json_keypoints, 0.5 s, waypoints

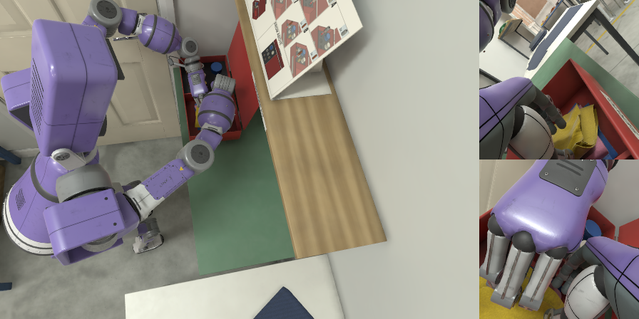R 563 190 68, 2 -18 -98, 27 95 -17, 29, tips 15 25 124, 21 69 125, 4 68 125, -13 69 122. L 502 207 69, 20 -26 -94, 26 94 -21, 28, tips 15 -25 124, 21 -68 126, 4 -69 125, -13 -69 121. Base. Camera 259 -389 1113, 24 28 -93, 89 -43 11
{"right": {"points": [561.0, 211.9, 186.2, 556.6, 166.6, 72.5, 569.6, 212.9, 64.1], "thumb": [15.0, 24.7, 124.2], "index": [21.0, 68.7, 125.5], "middle": [4.1, 68.4, 125.2], "ring": [-12.6, 69.1, 121.5]}, "left": {"points": [478.1, 239.0, 182.0, 507.9, 230.0, 63.6, 495.2, 184.4, 73.8], "thumb": [14.9, -25.1, 124.0], "index": [20.9, -68.3, 125.7], "middle": [3.9, -68.7, 125.3], "ring": [-12.5, -69.0, 121.4]}, "base": [0.0, 0.0, 0.000]}

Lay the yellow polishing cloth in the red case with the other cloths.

{"right": {"points": [560.6, 210.4, 214.0, 556.8, 165.5, 100.2, 569.5, 211.7, 91.9], "thumb": [15.0, 24.9, 124.3], "index": [21.0, 68.5, 125.4], "middle": [3.9, 68.7, 125.3], "ring": [-12.3, 69.5, 122.0]}, "left": {"points": [477.5, 241.1, 208.8, 506.4, 232.8, 90.2, 493.9, 187.3, 100.1], "thumb": [14.8, -25.2, 124.0], "index": [20.8, -69.2, 125.0], "middle": [4.1, -69.0, 124.9], "ring": [-12.5, -69.1, 121.4]}, "base": [0.0, -0.2, 0.000]}
